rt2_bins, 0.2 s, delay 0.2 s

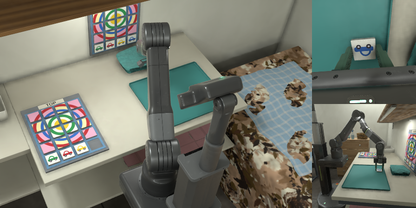R 582 -264 21, 0 0 -100, 100 3 0, 50. Base. Camera -678 526 1473, 57 -37 -74, -47 -88 7

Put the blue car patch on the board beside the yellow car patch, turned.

0 121 141 148 128 128 135 147 128 128 128
